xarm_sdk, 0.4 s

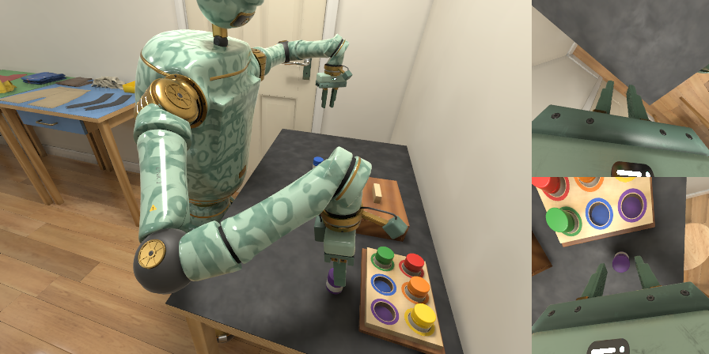R 505 -326 869, 16 0 -99, 2 -100 0, 50. L 375 395 949, -1 0 -100, -86 -51 1, 24. Base. Camera 464 -676 1298, -26 79 -56, 95 32 1
right.set_servo_cartesian([505.3, -325.7, 869.2, 179.8, -9.4, 1.3])
right.set_gripper_position(387)
left.set_servo_cartesian([374.7, 395.4, 949.3, 179.7, 0.4, -59.4])
left.set_gripper_position(188)
base.move(0.0, 0.0, 0.0)

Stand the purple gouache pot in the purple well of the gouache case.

right.set_servo_cartesian([504.3, -326.9, 843.0, 179.7, -9.2, 1.3])
left.set_servo_cartesian([375.0, 395.6, 949.0, 179.7, 0.4, -59.4])
base.move(0.0, 0.1, 0.0)
